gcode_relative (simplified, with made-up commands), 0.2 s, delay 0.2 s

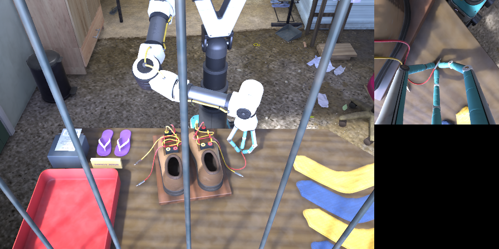R 492 8 812, 0 0 -100, -7 100 0, 12, tips 0 -12 200, 11 6 199, -10 6 199. Base. Camera 1298 -304 1835, -69 8 -72, 14 99 -2

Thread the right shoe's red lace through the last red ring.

G91 G1 X0.0 Y0.0 Z0.0 A0.0 B0.0 C0.0 S4.5
M100 (thumb) 0.0 -2.5 0.1
M100 (index) -1.4 -0.6 0.1
M100 (middle) -1.4 1.5 0.2
